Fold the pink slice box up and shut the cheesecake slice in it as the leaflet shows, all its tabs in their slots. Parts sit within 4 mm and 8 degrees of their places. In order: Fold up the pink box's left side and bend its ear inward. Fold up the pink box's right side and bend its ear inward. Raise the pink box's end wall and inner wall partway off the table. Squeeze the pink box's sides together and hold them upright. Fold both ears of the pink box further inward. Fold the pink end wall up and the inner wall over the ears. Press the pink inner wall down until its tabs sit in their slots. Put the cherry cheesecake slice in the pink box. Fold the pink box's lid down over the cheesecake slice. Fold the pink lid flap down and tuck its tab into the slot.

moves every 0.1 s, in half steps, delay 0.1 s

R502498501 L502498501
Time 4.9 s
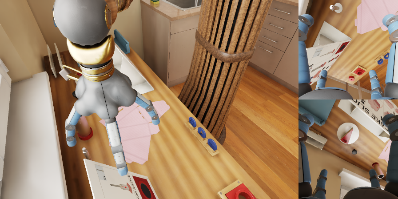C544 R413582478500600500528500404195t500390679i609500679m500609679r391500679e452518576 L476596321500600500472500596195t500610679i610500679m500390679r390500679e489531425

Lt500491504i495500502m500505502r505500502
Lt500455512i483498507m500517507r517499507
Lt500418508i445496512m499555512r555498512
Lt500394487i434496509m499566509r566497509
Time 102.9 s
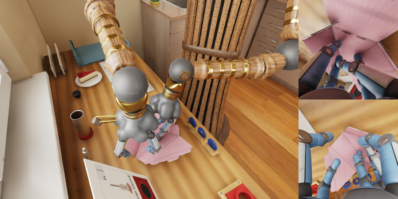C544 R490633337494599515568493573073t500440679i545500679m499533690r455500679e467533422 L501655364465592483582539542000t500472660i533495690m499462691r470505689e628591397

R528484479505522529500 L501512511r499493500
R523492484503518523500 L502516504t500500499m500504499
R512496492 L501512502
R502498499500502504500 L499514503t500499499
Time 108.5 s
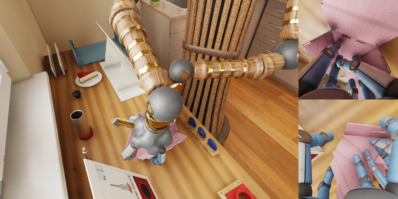C544 R493643337478595520579505562073t500440679i602500679m499533690r455500679e481537416 L501656365465592481582540542000t500472660i532494690m499465690r468496689e628591399

R485496510500494487500 L501514506498500496500t500502502i502502500r497510501
R479498517499490480500 Lt500500499m500506499r496510501
R478504522497484477500 L499514503t500500499m500501500
R477512525495480476500 Lt500496496m500501500
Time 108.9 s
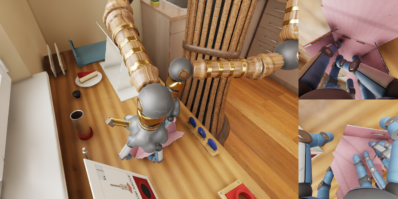C544 R490643339487597519575497566073t500440679i602500679m499533690r455500679e471538422 L501656366465592480582540541000t500473660i532493689m499466690r467497690e628592399

R481516521494480474500 Lt500497497
R484520517496480475500 Lm500501500r498509501
R487522513497480477500
R491520509497482481500 Li504503501
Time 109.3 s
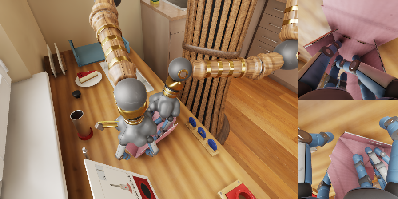C544 R486647343503599514562487578073t500440679i602500679m499533690r455500679e463543430 L501656366465592480582540541000t500472659i531494689m499463690r467497690e628591399

R496516504497488486500 Lr496508501
R497510504500494491500 Lr498508500
Lr496508500
Lr498508500
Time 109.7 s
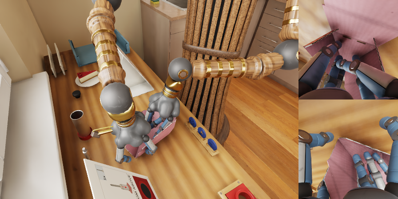C544 R485650343511598514554482582073t500440679i602500679m499533690r455500679e463545431 L501656366465592480582540541000t500472659i531494689m499463690r468498690e628591399

Lr496507500
Li504504501
Li504504501r494505500
Ri490500502
Ri485500503 Lr492503501
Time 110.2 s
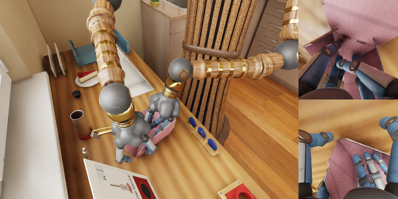C544 R485650343511598514554482582073t500440679i600500680m499533690r455500679e463545431 L501656366465592480582540541000t500472659i532494689m499463690r472499689e628591399

Ri485500503 Li504505501r491503500
Ri485500502 Lr491502500
Ri485500501 Lr491502500
Ri485500501 Lr493502499
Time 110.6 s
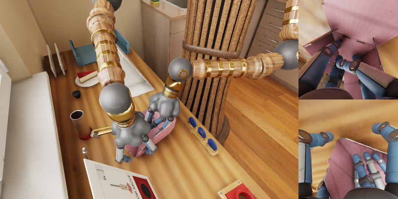C544 R485650343511598514554482582073t500440679i580500683m499533690r455500679e463545431 L501656366465592480582540541000t500472659i532494689m499463690r468499688e628591399

Ri485500500 Lr494502499
Ri485500499 Lr493501500
Ri485500499r502500500 Lr495501501
Ri485500498r504500499 Lt500497498i506506502r496500502
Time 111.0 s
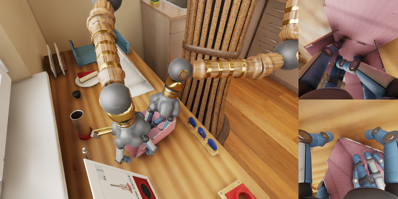C544 R486650343511598514554482582073t500440679i562500682m499533690r453500679e463545431 L501656366465592481582540541000t500472659i530494689m499463690r465498687e628592399

Ri485500498r506501499 Lt500498498r497500502
Ri488500497r507502499 Lt500496496i507506502r497500502
Rr507502498 Lt500500499r497500502
Rr506502498 Lt500498498i508507502r498500502
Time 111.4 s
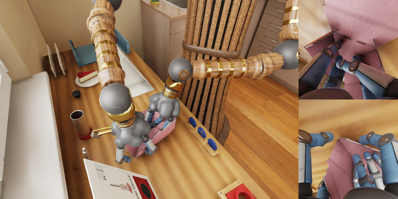C544 R486650343511598514554482582073t500440679i546500679m499533690r456500679e463545431 L501656366465592481582540541000t500471659i530494689m499463691r466497688e628591399

Rr505502498 Lt500499499
Rr502501498 Lt500499500i508507502r498501501
Rr500500499 Lt500499499i509507502r499501501
Rr498499500 Lt500500499r499502501
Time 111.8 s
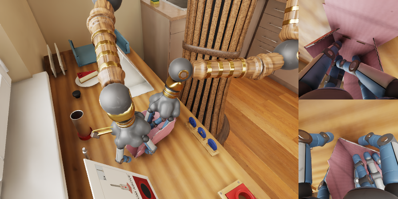C544 R485650343511598514554482582073t500440679i546500679m499533690r457501678e463545431 L501656366465592481582540542000t500472660i531494690m499463690r467496689e628591399

Rr496499501 L501510502i511507502r499502501
Rr495498502 L502502504t500498499m500503499r497502501
Rr499500501 L501482506t500498499m500503499e495490487
L501458511t500499499i509507501e495486482
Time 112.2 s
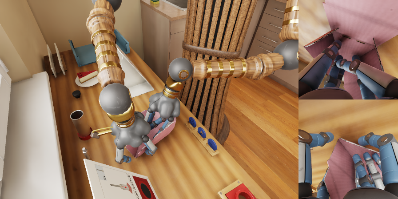C544 R485650343511598514554482582073t500440679i545500679m499533690r453500679e463545431 L501654366466592481582539542000t500472659i540500692m499464690r466498690e628591398

L505436515i502499500m500501500r501499500e498488483
Rr501500500 L512428523i497495499r502499499e503492487
L513444525500490500500t500498499i499494500r503499499e499498498
Rr501500500 L513468522502476499500m500502500
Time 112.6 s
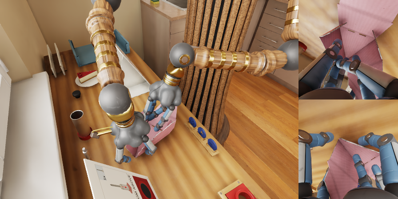C544 R485650343511598514554482582073t500440679i545500679m499533690r454500679e463545431 L503642370466592480581539544000t500472660i532496690m499463690r468497690e629590397

L514484520501468497500t500497497i503499500m500503500
L513488522499466498500t500499499i503500500
L513488522499466498500t500499499m500506499
L513488522502466499500t500499499i502500500m500504499
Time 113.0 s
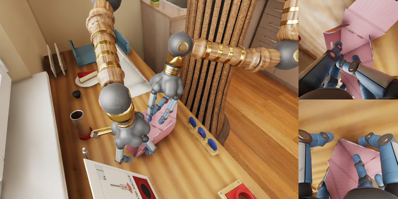C544 R485650343511598514554482582073t500440679i545500679m499533690r455500679e463545431 L506639374473592473568538563000t500472660i529495689m499462691r468497689e627594403

L514486520502466499500t500499499i504500501
L515488521499466498500t500500499m500504499
L512490514499476498500m500505499
L504496509t500497497i505500501m500504499
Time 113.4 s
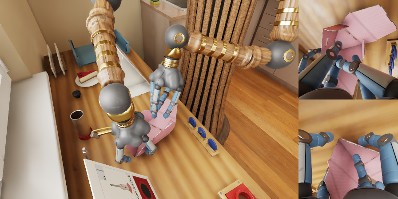C544 R485650343511598514554482582073t500440679i545500679m499533690r455500679e463545431 L508636378480593468552537577000t500472660i532495690m499463691r468497689e623596408

Lt500498498i504500500e496494488
hold
Lt500498498
Lt500499499i502500500m500502499
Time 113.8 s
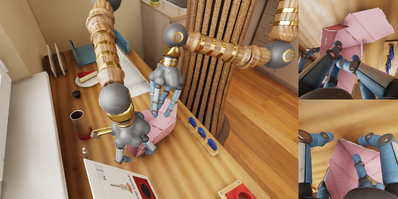C544 R485650343511598514554482582073t500440679i545500679m499533690r455500679e463545431 L509636378481593468552537577000t500472659i529495689m499464690r468497689e623596407

Li504500501
Li505500501m500501500
L500498504m500503500
Li506500501
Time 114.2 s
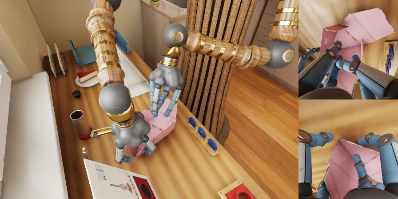C544 R485650343511598514554482582073t500440679i545500679m499533690r455500679e463545431 L508636378481593468552537577000t500472659i532495690m499463690r468497689e623596407

Li501500500m500502499
Li499500499m500503499
Lm500502499
Ri494500501r506500501
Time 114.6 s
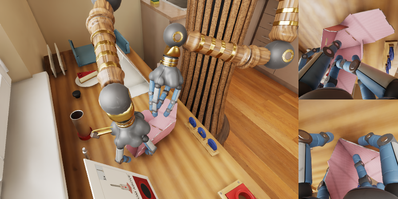C544 R485650343511598514554482582073t500440679i545500679m499533690r455500679e463545431 L508636378481593468552537577000t500472659i532495689m499464690r468497689e623596407

Lt500498499m500499500
Ri494500501r506500501
Ri494500501r506500501 Lt500497498m500498501
Ri494500501r506500501 Lt500499499m500500501
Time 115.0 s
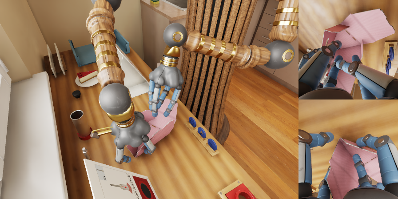C544 R485650343511598514554482582073t500441679i539500681m499533690r461500681e463545431 L508636378481593468552537577000t500470659i532495689m499462690r468497689e623596407

Ri494499501r506501501
Ri494499501r506501501 Lm500504499
Ri494499501r507501500 Lm500507499
Ri492500500r509500499 Lm500506499
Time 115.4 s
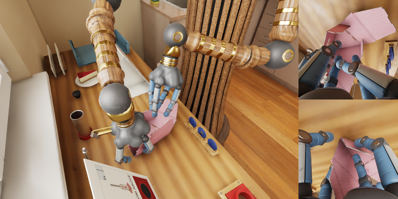C544 R485650343511598514554482582073t500440679i534499683m499533690r466501683e463545431 L508636378481593468552537577000t500471659i532495689m499462691r468497689e623596407

Rt500502499i492500498
Rt500503498r505500499 Lt500499499
Rt500504498i496501499r502500499
Lm500505499
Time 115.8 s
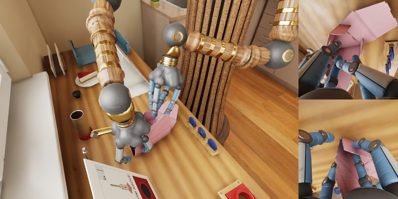C544 R485650343511598514554482582069t500444677i528500682m499533690r472501682e463545431 L508636378481593468552537577000t500471660i532495689m499462691r468497689e623596407

Rt500501500r501501499 Lt500499499
hold
R504496503 Lt500500499
hold
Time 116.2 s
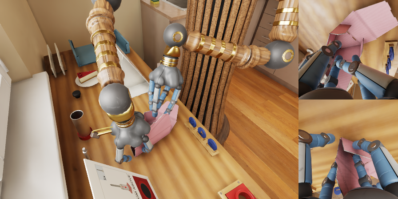C544 R485650343511598514554482582069t500444677i528500682m499533690r471502682e463545431 L508636378481593468552537577000t500472660i532495689m499463691r468497689e623596407

Lt500502502
Lt500504503m500504499
Lt500498498
Li505504501r494503501
Li506505501
Lt500497498i506504500m500503499r494503500
